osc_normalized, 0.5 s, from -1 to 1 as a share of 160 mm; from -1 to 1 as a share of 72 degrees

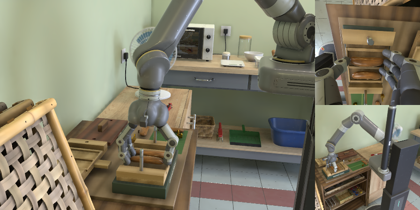R 457 417 89, 2 0 -100, 100 9 2, 97, tips 0 -62 175, 30 50 178, 0 58 178, -30 49 178. Base. Camera 185 1345 545, 24 -92 -30, -96 -26 3

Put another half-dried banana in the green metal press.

[0.002, 0.004, -0.007, 0.000, 0.000, -0.006, -0.47, 0.000, -0.063, 0.000, 0.000, 0.089, -0.001, 0.000, 0.082, 0.000, 0.000, 0.092, -0.001, 0.000, 0.000, 0.000]
